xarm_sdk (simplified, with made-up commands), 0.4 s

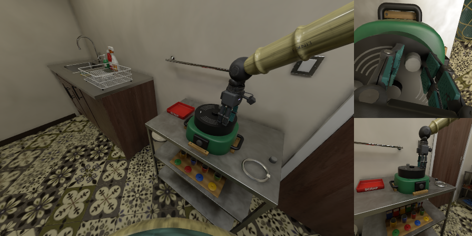R 629 -161 179, 0 0 -100, -72 70 0, 44. Camera 136 13 530, 79 11 -60, 14 -99 0
arm.set_servo_cartesian([628.9, -160.9, 179.4, 179.8, 0.2, -134.3])
arm.set_gripper_position(333)

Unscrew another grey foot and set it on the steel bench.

arm.set_servo_cartesian([629.5, -162.7, 178.3, 180.0, 0.0, -134.4])
